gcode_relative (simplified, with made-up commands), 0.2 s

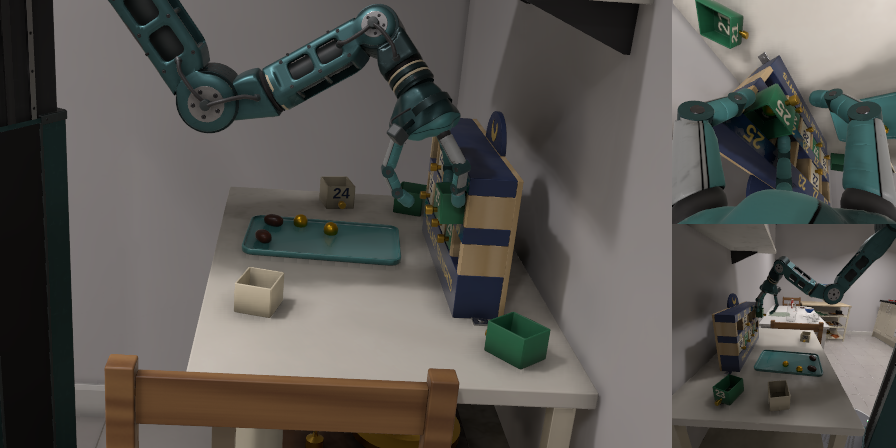R 576 198 183, 22 16 -96, -86 49 -12, 73, tips 0 -46 152, 36 21 152, -40 23 153. Base. Camera 1025 -971 583, -43 83 -35, 87 48 7

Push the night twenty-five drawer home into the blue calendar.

G91 G1 X-20.6 Y-12.2 Z-0.3 A0.0 B0.0 C0.0 S74.1
